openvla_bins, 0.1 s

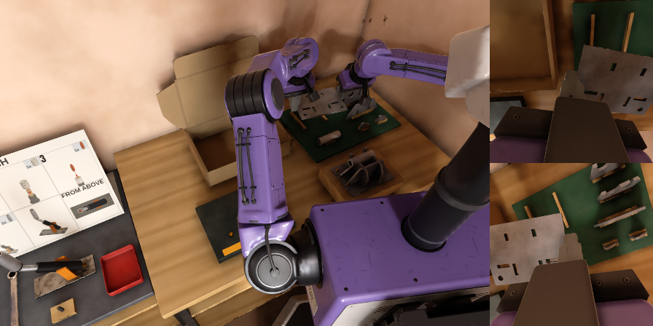R 315 -222 1046, -10 24 97, 97 -20 15, 0. L 153 -181 1027, 4 49 87, 97 -23 8, 0. Base. Camera 860, -4 -61 -79

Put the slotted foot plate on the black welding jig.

128 128 128 128 128 128 0 128 128 128 128 128 128 0 128 128 128
